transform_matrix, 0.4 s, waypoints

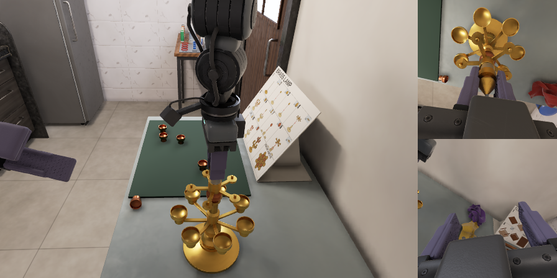R 397 -170 430, 89 42 -17, 38 -48 79, 94. L 460 97 261, 0 0 -100, 63 -77 0, 27. Base. Camera 651 -263 597, -42 72 -55, 85 52 3
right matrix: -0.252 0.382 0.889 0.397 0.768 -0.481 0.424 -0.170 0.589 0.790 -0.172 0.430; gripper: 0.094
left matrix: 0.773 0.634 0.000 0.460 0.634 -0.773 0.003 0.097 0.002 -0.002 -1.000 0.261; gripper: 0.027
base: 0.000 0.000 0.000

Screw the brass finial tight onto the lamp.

right matrix: -0.254 0.380 0.890 0.398 0.767 -0.481 0.424 -0.170 0.589 0.790 -0.169 0.430
left matrix: 0.772 0.636 0.000 0.461 0.636 -0.772 0.003 0.097 0.002 -0.002 -1.000 0.263; gripper: 0.038
